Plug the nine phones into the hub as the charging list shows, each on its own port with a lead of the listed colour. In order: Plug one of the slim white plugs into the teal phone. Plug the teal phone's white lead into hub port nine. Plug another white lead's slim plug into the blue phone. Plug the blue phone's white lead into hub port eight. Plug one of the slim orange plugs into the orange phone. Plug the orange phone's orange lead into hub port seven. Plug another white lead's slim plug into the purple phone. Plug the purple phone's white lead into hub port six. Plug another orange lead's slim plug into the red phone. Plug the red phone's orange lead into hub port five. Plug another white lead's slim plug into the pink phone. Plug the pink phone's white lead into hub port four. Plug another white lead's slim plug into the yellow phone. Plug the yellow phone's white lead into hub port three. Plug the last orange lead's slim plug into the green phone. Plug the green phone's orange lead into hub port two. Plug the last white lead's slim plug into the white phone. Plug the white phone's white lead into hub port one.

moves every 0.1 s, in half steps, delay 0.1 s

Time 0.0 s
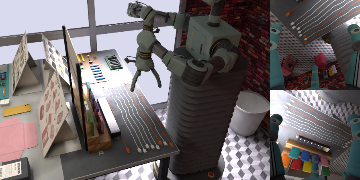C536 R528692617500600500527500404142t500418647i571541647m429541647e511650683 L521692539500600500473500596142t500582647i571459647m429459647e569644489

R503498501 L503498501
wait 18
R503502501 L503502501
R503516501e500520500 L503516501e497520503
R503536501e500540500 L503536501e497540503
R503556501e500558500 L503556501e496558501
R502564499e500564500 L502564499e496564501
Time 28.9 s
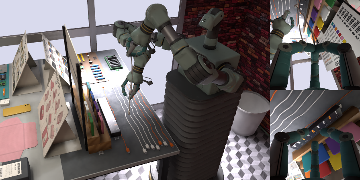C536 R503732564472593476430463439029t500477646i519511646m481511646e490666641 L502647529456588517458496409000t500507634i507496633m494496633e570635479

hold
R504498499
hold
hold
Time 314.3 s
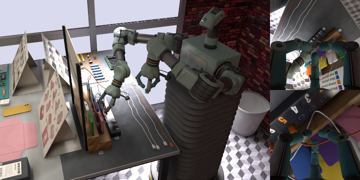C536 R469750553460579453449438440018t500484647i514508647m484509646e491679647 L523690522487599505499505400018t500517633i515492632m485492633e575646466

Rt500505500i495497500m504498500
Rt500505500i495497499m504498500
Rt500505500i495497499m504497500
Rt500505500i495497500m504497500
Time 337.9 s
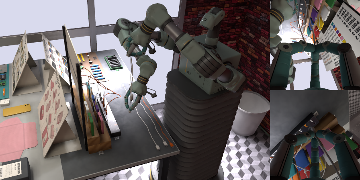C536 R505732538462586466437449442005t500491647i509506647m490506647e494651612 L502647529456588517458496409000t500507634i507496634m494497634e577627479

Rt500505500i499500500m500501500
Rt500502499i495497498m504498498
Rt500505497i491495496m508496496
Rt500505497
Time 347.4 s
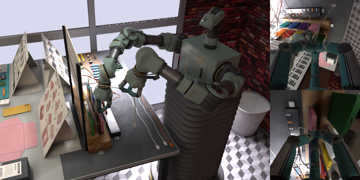C536 R467723521483599500402483513000t500495647i508502647m492504647e501653587 L502676498471590533563544436000t500507634i507496634m494497634e580652459

hold
hold
R501506504
hold
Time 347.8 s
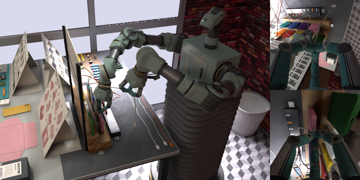C536 R466724521483599500402483513000t500495647i508502647m492504647e501654587 L502676498471590533563544436000t500507634i507496634m494497634e580652459

hold
R504510505
R506514505
R508518506
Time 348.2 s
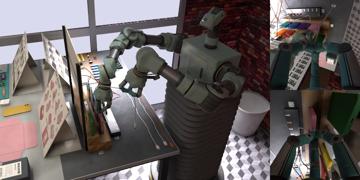C536 R467724521483599500402483513000t500495647i508502647m492504647e501654587 L502676498471590533563544436000t500507634i507496634m494497634e580652459

R508522506
R508524506
R506526506
hold
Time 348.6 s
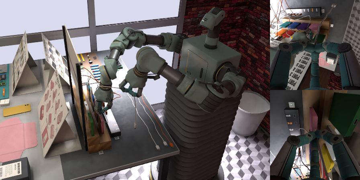C536 R467725522482598500402482513000t500495647i508502647m492505647e500654588 L502676498471590533563544436000t500507634i507496634m494497634e580652459

hold
hold
R504514505t500505496i490496494m509495495
R504510505t500496499i498501498m501500498
R504506505t500486500i508507500m491505500
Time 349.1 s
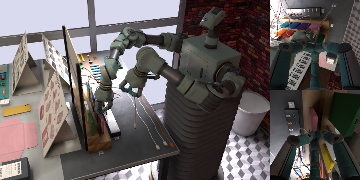C536 R467725522482598500402482513000t500494646i509503646m492505646e500654588 L502676498471590533563544436000t500507634i507496634m494497634e580652460

R503502503t500483501i511509501m488507501
R503498503i513510501m488507501
R505494503i512508501m493504500
R511490503i504503500m498501500
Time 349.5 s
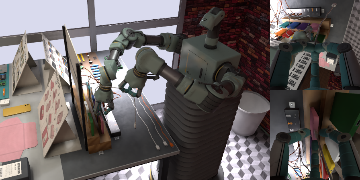C536 R468726522483599500402483513030t500477647i520512646m480512647e500654588 L502677498471590533563544436000t500507634i507496634m494497634e580652459

R521488502i500499500
R539484498i498498500
R558480497
R570476497500496500500
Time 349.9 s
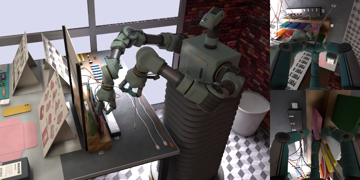C536 R472724521483599500402483513030t500477647i520512647m480512647e501651588 L502676498471590533563544436000t500507634i507496634m494497634e580652459

R576476504499490503500
R571476514498474507500
R561480523497460511500e499468538
R556480531498446513500
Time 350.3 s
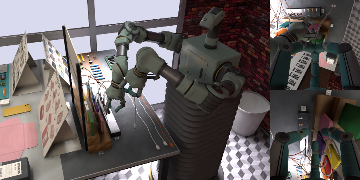C536 R483721522480598498402480502030t500477647i520511646m480512647e502645592 L502676498471590533563544436000t500507634i507496634m494497634e580652459

R553482536496440516500
R552484540496436516500
R550484539496436516500
R549490535496434516500
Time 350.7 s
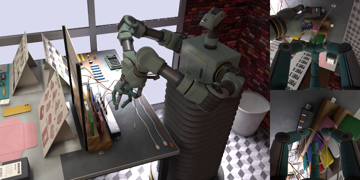C536 R491718527474596488409471470030t500477647i520511646m480512647e500641602 L502676498471590533563544436000t500507634i507496634m494497634e580652460

R549496531496436516500
R554510525496444514500
R561524521497456511500
R560540511499472509500
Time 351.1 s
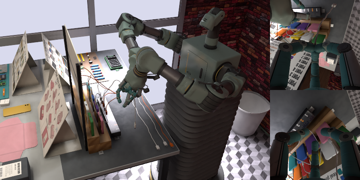C536 R499719531471593477425464444030t500477647i520511646m480512647e498643609 L502676498471590533563544436000t500507634i507496634m494497634e580652460

R555548502
R542546495501494502500
R530534495
R518520497
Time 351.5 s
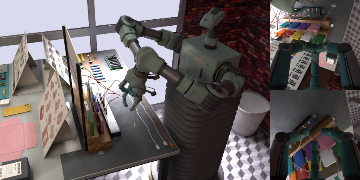C536 R506727531471593476430462439030t500477647i520511646m480512647e498646605 L502677498471590533563544436000t500507634i507496634m494497634e580652460

hold
hold
hold
hold
R505498496500504500500
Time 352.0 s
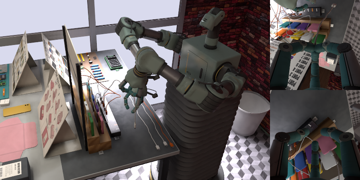C536 R507728531471593476430462439030t500477647i520511646m480512647e498646604 L502676498471590533563544436000t500507634i507496634m494497634e580652460

R509496489499508498500
R519494473499516498500
R529490458501526497500
R541488437501536497500
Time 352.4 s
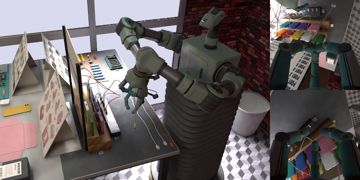C536 R508728529471593477427463442030t500477647i520511646m480512647e499645602 L502676498471590533563544436000t500507634i507496634m494497634e580652460

R550486420503546497500
R560484402503554495500
R560484396501560496500
R539486404497554505500
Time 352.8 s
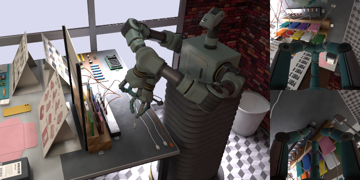C536 R516726515468594487414466463030t500477647i520511646m480512647e512640579 L502676498471590533563544436000t500507634i507496634m494497634e580652460

R510490424496542514500
R478496450494526523500
R460500471493512525500e524514463
R459502488495504525500e509514481
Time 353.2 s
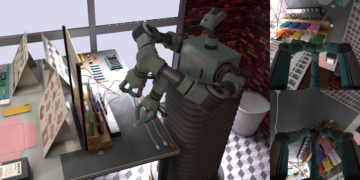C536 R518725504461592493410461482030t500477647i520511646m480512647e521639568 L502676498471590533563544436000t500507634i507496634m494497634e580652460

R467500494495500518500
R481500500497500511500
R492498500
hold
